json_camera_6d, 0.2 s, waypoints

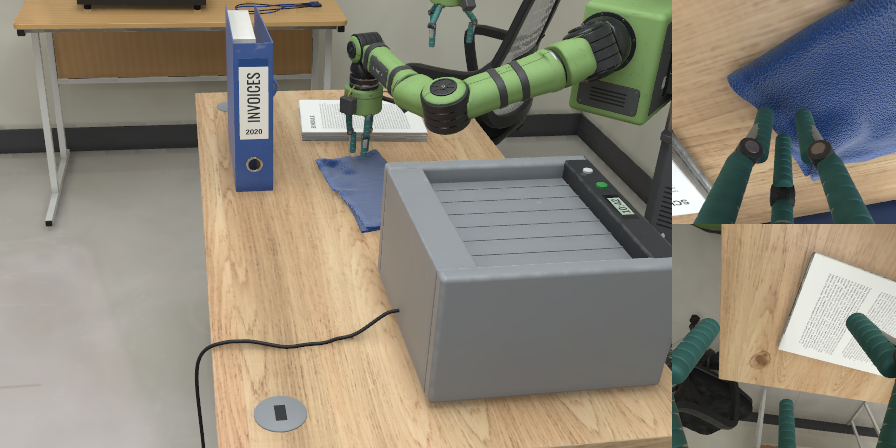R 252 -427 2068, -4 88 48, -58 37 -72, 102. L 55 -169 1975, -4 88 48, 34 46 -82, 22. Camera 839, 4 -88 -48
{"right": {"position": [0.252, -0.427, 2.068], "rotation": [0.811, 0.307, -0.498, -0.584, 0.373, -0.721], "gripper": 0.102}, "left": {"position": [0.055, -0.169, 1.975], "rotation": [0.939, -0.135, 0.316, 0.341, 0.461, -0.819], "gripper": 0.022}}

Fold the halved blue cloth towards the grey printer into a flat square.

{"right": {"position": [0.252, -0.427, 2.069], "rotation": [0.811, 0.307, -0.498, -0.584, 0.373, -0.721], "gripper": 0.102}, "left": {"position": [0.055, -0.157, 1.985], "rotation": [0.939, -0.134, 0.316, 0.341, 0.464, -0.818], "gripper": 0.022}}
